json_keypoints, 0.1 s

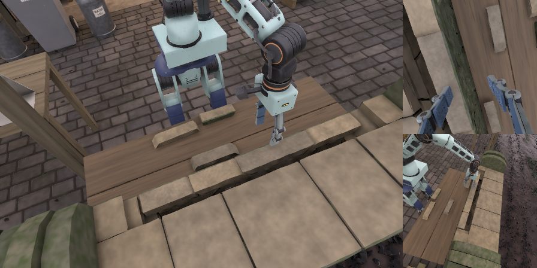R 581 75 339, 2 1 -100, -100 0 -2, 73. Base. Camera 918 -203 919, -57 13 -81, 36 93 -10
{"arm": {"points": [578.8, 74.2, 459.0, 627.1, 75.1, 339.8, 534.5, 75.2, 338.2]}, "base": [0.0, 0.0, 0.000]}

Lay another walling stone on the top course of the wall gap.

{"arm": {"points": [533.1, 64.2, 438.0, 583.4, 65.1, 318.6, 485.8, 65.3, 317.4]}, "base": [0.1, 0.0, 0.000]}
